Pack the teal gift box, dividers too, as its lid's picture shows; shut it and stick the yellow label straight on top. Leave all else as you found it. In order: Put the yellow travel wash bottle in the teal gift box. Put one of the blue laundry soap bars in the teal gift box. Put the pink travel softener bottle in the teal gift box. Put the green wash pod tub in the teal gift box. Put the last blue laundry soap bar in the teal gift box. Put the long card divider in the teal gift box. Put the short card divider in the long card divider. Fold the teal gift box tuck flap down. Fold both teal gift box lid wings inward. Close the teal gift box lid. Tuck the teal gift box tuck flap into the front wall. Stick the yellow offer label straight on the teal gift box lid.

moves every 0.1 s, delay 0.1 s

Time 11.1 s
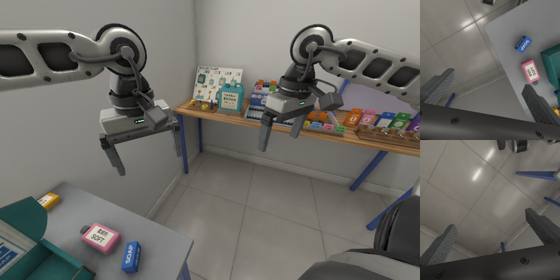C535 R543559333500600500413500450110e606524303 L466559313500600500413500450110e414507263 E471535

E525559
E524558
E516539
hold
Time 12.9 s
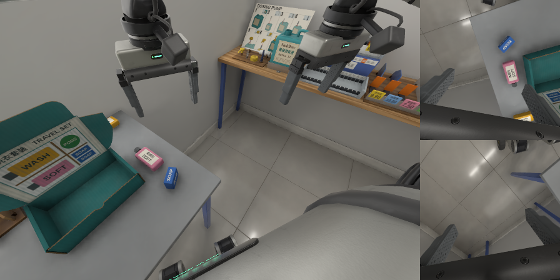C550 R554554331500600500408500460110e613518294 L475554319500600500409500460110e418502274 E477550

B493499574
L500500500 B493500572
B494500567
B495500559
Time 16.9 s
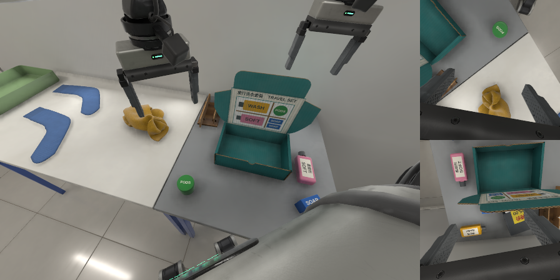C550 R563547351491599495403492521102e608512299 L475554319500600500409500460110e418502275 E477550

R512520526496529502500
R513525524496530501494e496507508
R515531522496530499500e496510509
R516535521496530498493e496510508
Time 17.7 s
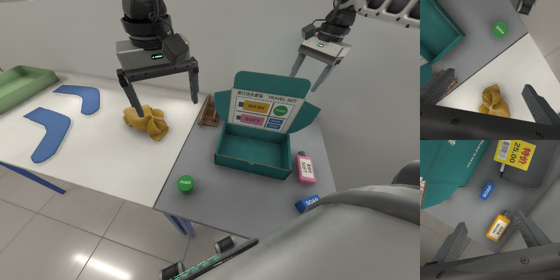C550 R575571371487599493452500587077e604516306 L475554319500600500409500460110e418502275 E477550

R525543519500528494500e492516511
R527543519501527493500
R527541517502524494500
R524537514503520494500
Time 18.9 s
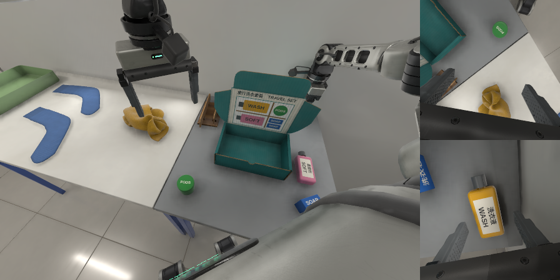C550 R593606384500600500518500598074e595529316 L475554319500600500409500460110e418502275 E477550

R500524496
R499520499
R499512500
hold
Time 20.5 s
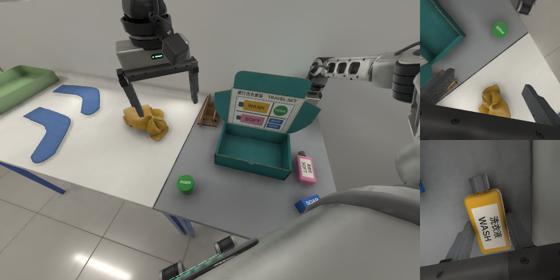C550 R593613383500600500519500598049e594531316 L475554319500600500409500460110e418502274 E477550

R496448496501500499500
R493447495502501499500e513480487
R490448493503501499500
R488449490503501499500
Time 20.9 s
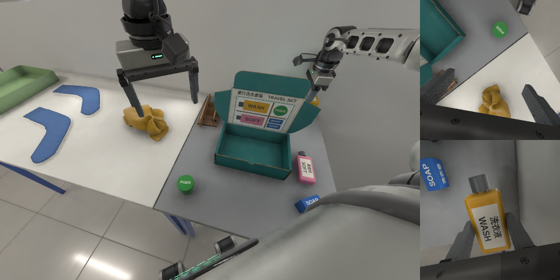C550 R591588381501600504520496598049e603521308 L475554319500600500409500460110e418502275 E477550

R487450488504501499500
R484451486505501499500
R480453483505502499500
R477457479505502499500
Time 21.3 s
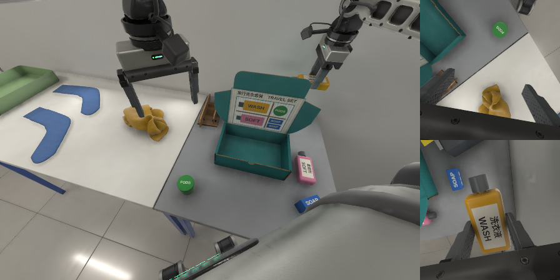C550 R586568376502599510521490597049e607519302 L475554319500600500409500460110e418502275 E477550

R475460476506502499500
R472465473507502499500
R470469471507502499500
R467475468506502499500
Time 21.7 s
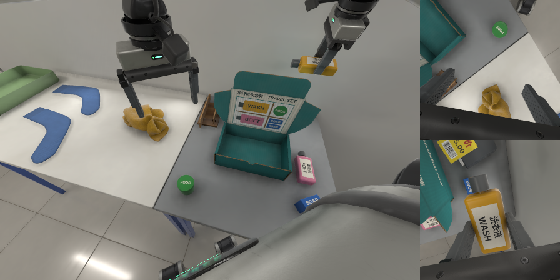C550 R575551366505598520524480595049e611519298 L475554319500600500409500460110e418502275 E477550

R464482466506502499500
R462491465505501499500
R460500466504501499500e497490503
R460512468503501499500e494488506
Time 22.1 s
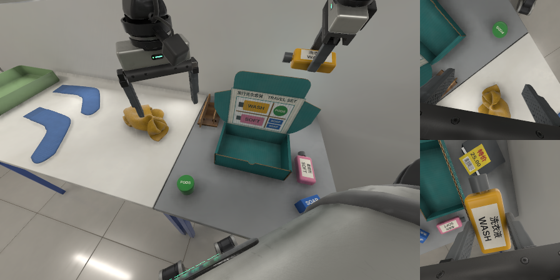C550 R561542351507595529526470592049e611518297 L475554319500600500409500460110e418502275 E477550

R461522471e492489509
R464533478
R468541486497499501500
R473548493496499502500
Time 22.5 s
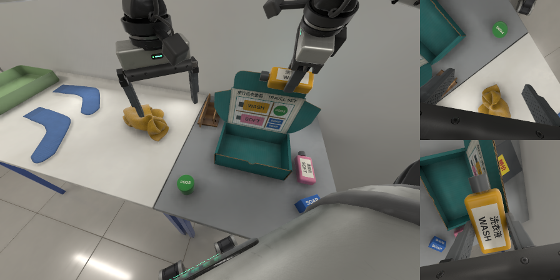C550 R545551339509594533527466590049e608513301 L475554319500600500409500460110e418502275 E477550

R478551499495499502500
R482552505495498501500e486502517
R485551509495498501500e485503517
R488549511495498502500e485507516
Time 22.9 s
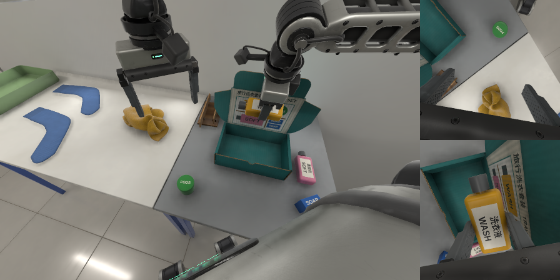C550 R535572338507596527526472593049e601514308 L475554319500600500409500460110e418502275 E477550

R491546512496499502500
R495540510497499501500
R497532507
R498517504499499500500
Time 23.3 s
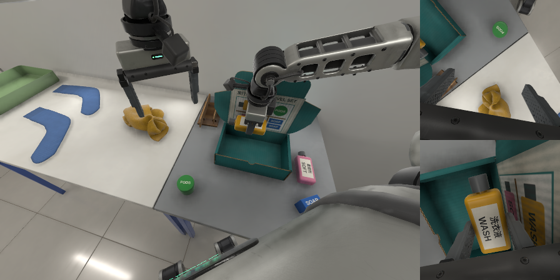C550 R531592342506598521525478594049e595517314 L475554319500600500409500460110e418502275 E477550

R500505501
R500500500
hold
R500501500
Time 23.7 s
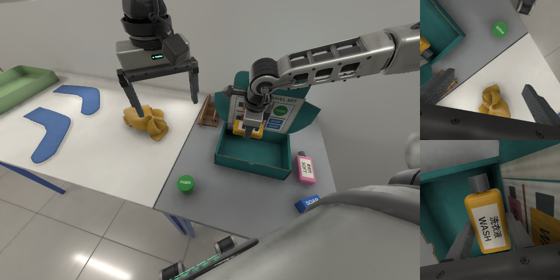C550 R530596343505598520524479595049e594519316 L475554319500600500409500460110e418502275 E477550

R500508499500501501500
R500517498e501512501
R501523498
R500525499
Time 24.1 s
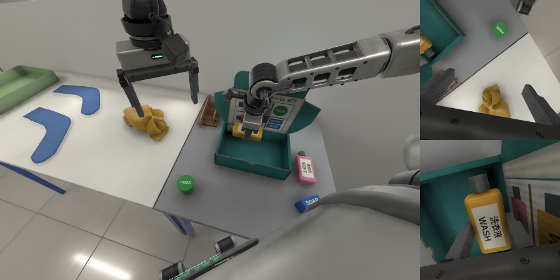C550 R530600343505598520525479595049e594521316 L475554319500600500409500460110e418502275 E477550

R500524500
R500521500
R500516500
R500512500501500500510
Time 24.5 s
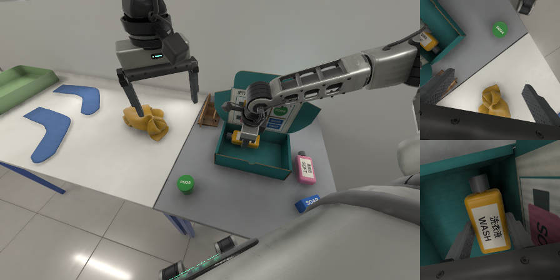C550 R531610343505598520525479595049e591525318 L475554319500600500409500460110e418502275 E477550

R500507500501500500505
hold
hold
hold
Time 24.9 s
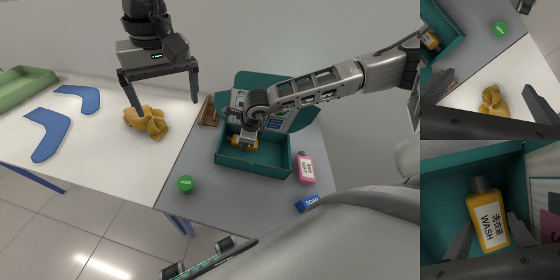C550 R530614343505598521525478594054e591526318 L475554319500600500409500460110e418502275 E477550

hold
R500486497
R499471494
R499461492499502501500
R500457491499504501500e512484490
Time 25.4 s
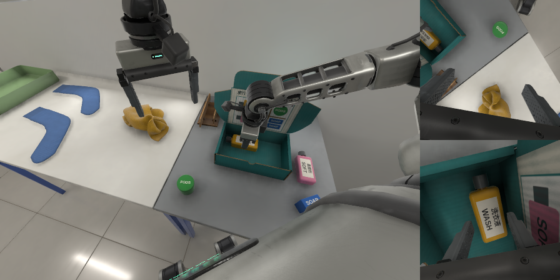C550 R530605341504598521525478594054e593525317 L475554319500600500409500460110e418502275 E477550

R502452491499507502500e512484488
R504449491498510503500e514488486
R508447492497513504500e515491484
R510447493496516505500e516491483
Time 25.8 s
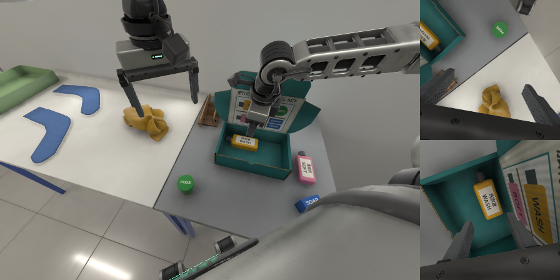C550 R532581337502598518540483590054e600518310 L475554319500600500409500460110e418502275 E477550

R512447495496519506500
R515447499495522506505
R518449502494526506500
R520452506494529506505
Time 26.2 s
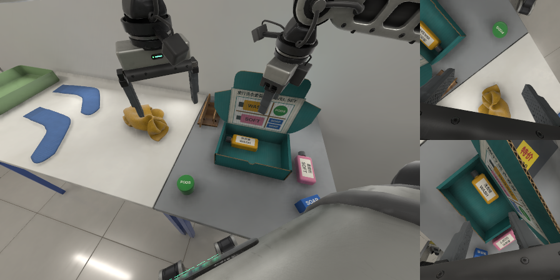C550 R538561336498599512564492576059e605516305 L475554319500600500409500460110e418502275 E477550

R522459510494530506500
R523467514494530506505
R524477518494530505500
R525487522494530503506
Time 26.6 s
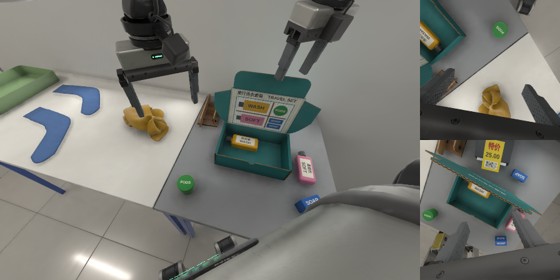C550 R549543342492600503594507535069e608515301 L475554319500600500409500460110e418502275 E477550

R526503527495530501500e500500500
R525520530495528499504e500500500
R522534529497523498500
R518544525498517497500
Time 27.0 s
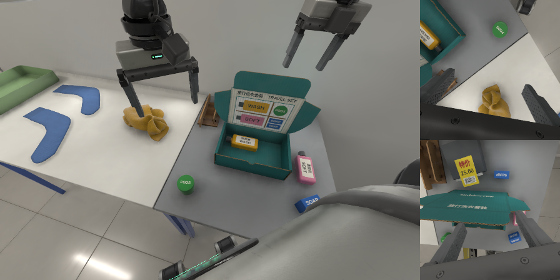C550 R559550354492600499599508494079e608516301 L475554319500600500409500460110e418502275 E477550

R514551520499511496500
R510553517500508497500
R508553513501506497500
R506553510501504497500
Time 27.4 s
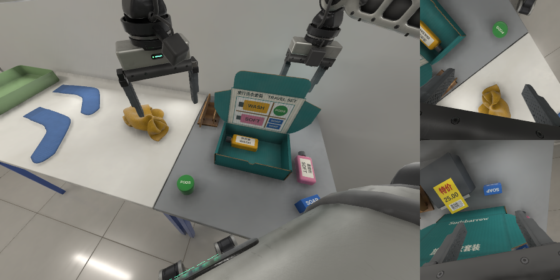C550 R564569361496600499598504480079e607519303 L475554319500600500409500460110e418502275 E477550

R504551508501502498500
R503548505501502498500
R502543503e495503506
R501537502
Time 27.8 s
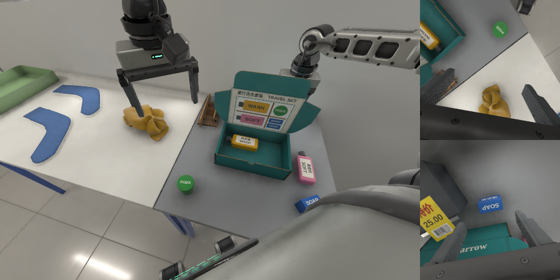C550 R565591364500600500597500476079e606523305 L475554319500600500409500460110e418502275 E477550

R500522501500501500500
R500508500500501500500
hold
hold
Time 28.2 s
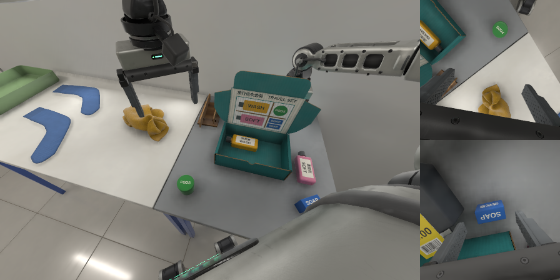C550 R565600364500600500597500475079e604524307 L475554319500600500409500460110e418502275 E477550

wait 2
R500503499500500500497
R499507498
R499509498500500500496
R500509498500500500493
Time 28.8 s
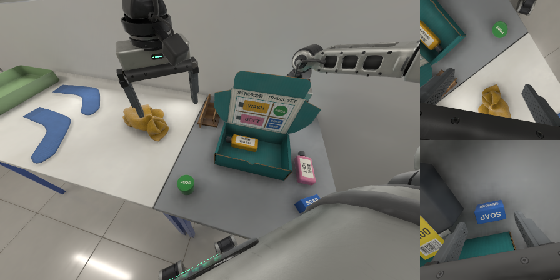C550 R565601364500600500597500475076e604524307 L475554319500600500409500460110e418502275 E477550

R500510498
R500512499
R500515500
R500516500
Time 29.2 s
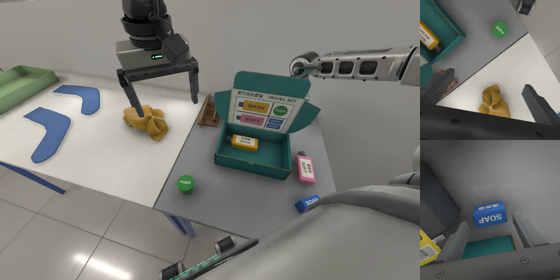C550 R565606363500600500597500475069e603525308 L475554319500600500409500460110e418502275 E477550

R500510500
hold
R500500500
R500500500500501500483
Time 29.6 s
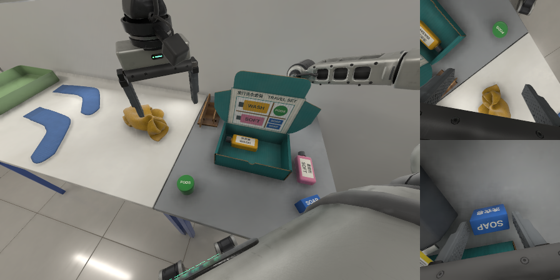C550 R565610363500600500597500475069e602526309 L475554319500600500409500460110e418502275 E477550

hold
R500500500500500500500
hold
hold
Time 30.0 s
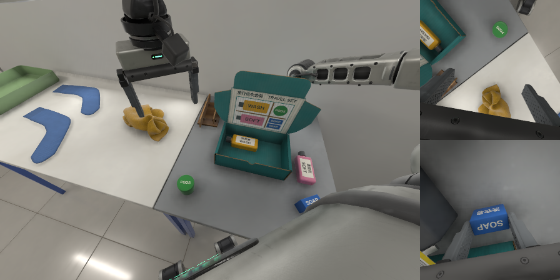C550 R565610363500600500597500475055e602526309 L475554319500600500409500460110e418502275 E477550

hold
R499481500
R498462499
R498451499501500500500
R498449499501500501500
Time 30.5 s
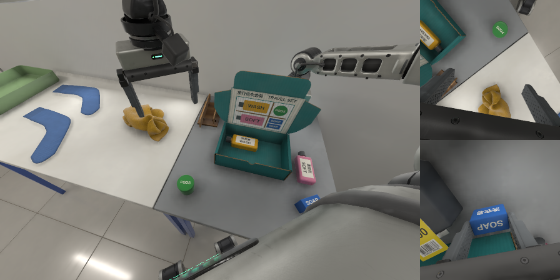C550 R565599363500600500597500475055e604525307 L475554319500600500409500460110e418502275 E477550

R498447499
R497447498
R496447497501499500500e501489497
R495447496502499501500e500488498
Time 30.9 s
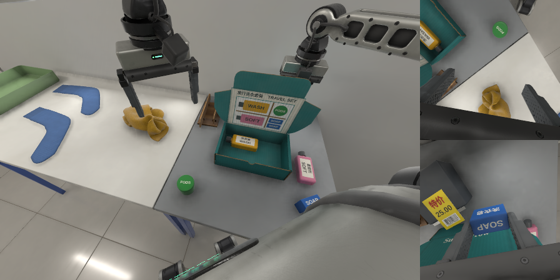C550 R564576362499600501597502475055e607522304 L475554319500600500409500460110e418502275 E477550

R493448494502500501500e499489499
R491449492502500502500e498489500
R489450490503499502500e498489500
R488452486503499502500e498488499
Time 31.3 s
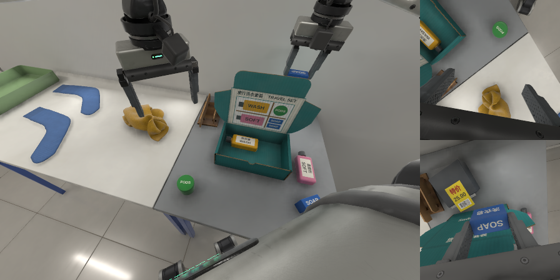C550 R560553359496600505597505476055e607517302 L475554319500600500409500460110e418502275 E477550

R485456480504499503500
R481463473504499503500
R479478464504499503500
R480494458503499502500
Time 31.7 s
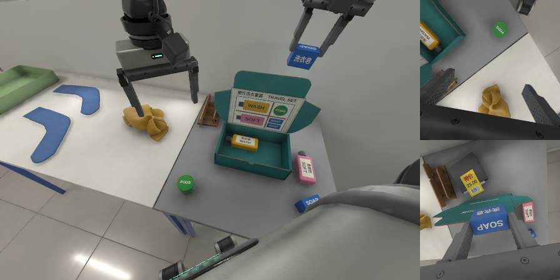C550 R553535349492599511597510478055e607513301 L475554319500600500409500460110e418502275 E477550

R483511457
R487525458
R491536462498501498500
R494542467497501497500
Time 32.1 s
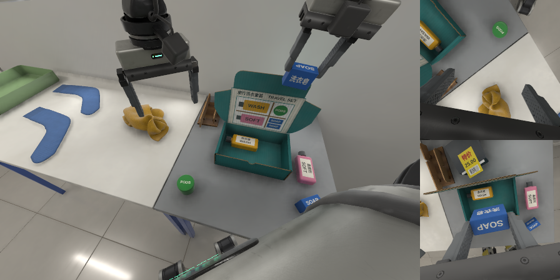C550 R547544329492599513597510478055e612518296 L475554319500600500408500460110e418502275 E477550

R497546473495501497500
R500549477495501497500
R502551482495501496500
R503551486494501496500
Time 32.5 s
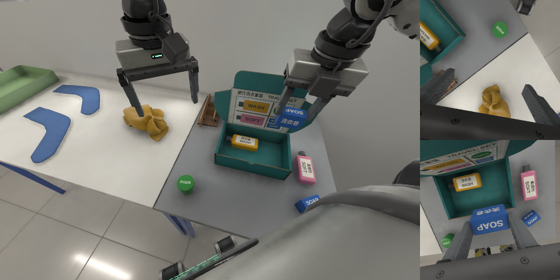C550 R546562319497600508597504476055e614524293 L475554319500600500409500460110e418502275 E477550

R503549491494501496500
R503547494495501496500
R503541497497500497500
R502532499498500498500
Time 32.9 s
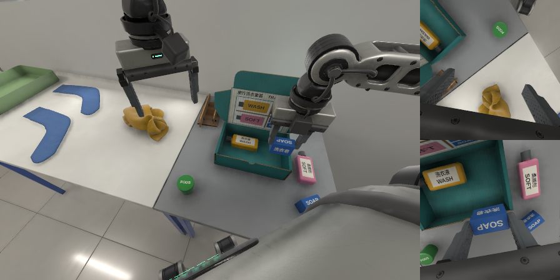C550 R548586315504600499597496475055e614527293 L475554319500600500409500460110e418502275 E477550

R501518500
hold
hold
hold
hold
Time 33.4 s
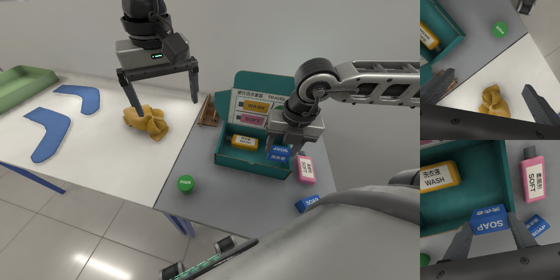C550 R548590316505600499597495475055e614527294 L475554319500600500409500460110e418502275 E477550

R500509499
R500518499
R500524499
R499526500
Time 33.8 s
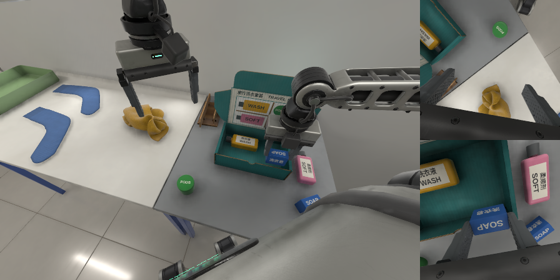C550 R548597315505600499597495475055e613528295 L475554319500600500409500460110e418502275 E477550

R500526500
R500522500
R500517499
R500513500500500500506
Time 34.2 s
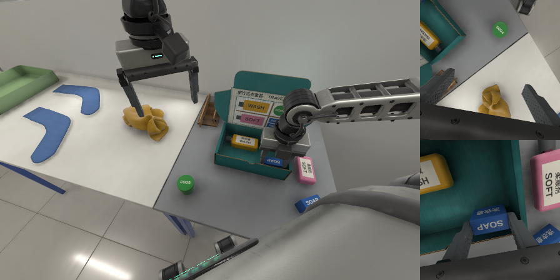C550 R548606315505600499597495475055e612529298 L475554319500600500409500460110e418502275 E477550

R500507501
R499502500
hold
hold
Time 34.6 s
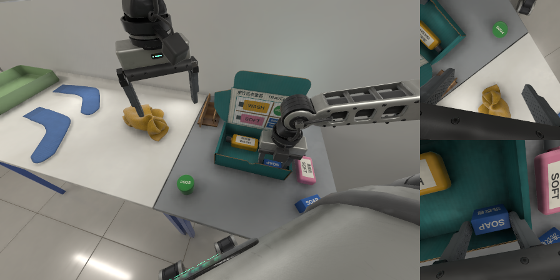C550 R548609315505600499597495475061e611529299 L475554319500600500409500460110e418502275 E477550

hold
R500487500
R501474498498502500500
R507469492493506499500
R516471486488510498507
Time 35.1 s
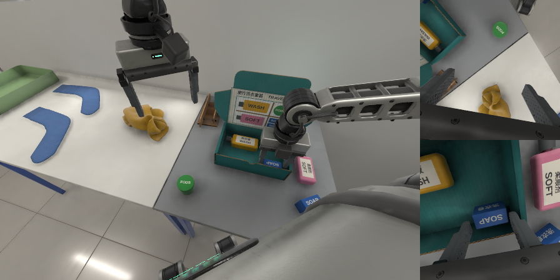C550 R548603315505600497596494474061e612529297 L475554319500600500409500460110e418502275 E477550

R530478484487510498500
R541485487491508499505
R546493497500501501500
R546500508508493503500e513517444
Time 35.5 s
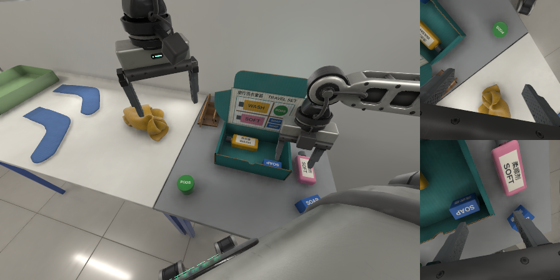C550 R560593309506598481592488463073e619531283 L475554319500600500409500460110e418502275 E477550

R538512514511489504500e508514452
R526522514512489504500e503510464
R515528511509492502500e501504481
R507527507505496501500
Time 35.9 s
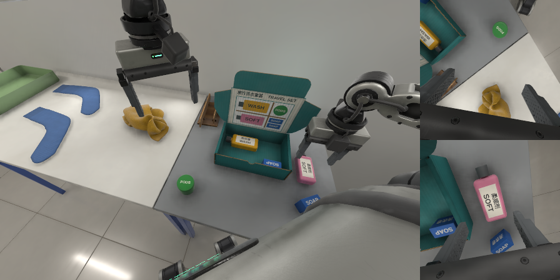C550 R577599315500600497597499475073e623537261 L475554319500600500409500460110e418502275 E477550

R503517503
hold
hold
R499500500
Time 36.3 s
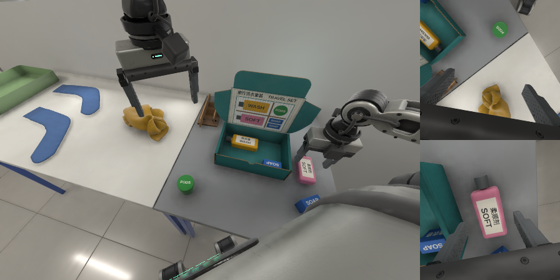C550 R578605316500600500597500477073e623537261 L475554319500600500409500460110e418502275 E477550

R499502500
R500511499
R500521498
R500524498
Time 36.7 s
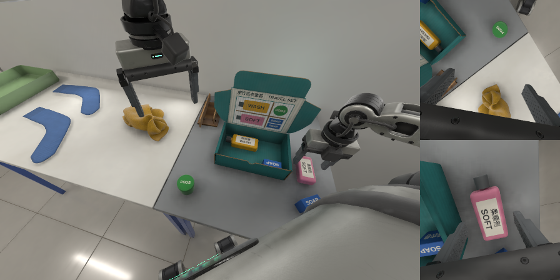C550 R578610315500600500597500477073e623536263 L475554319500600500409500460110e418502275 E477550

R500521499e500493510
R500512500e500493508
hold
hold
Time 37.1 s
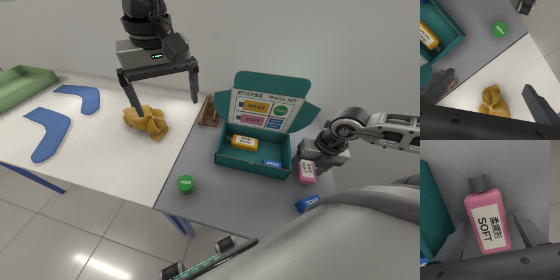C550 R578616315500600500597500477073e623534266 L475554319500600500409500460110e418502275 E477550

R500500500500499500473
hold
hold
hold
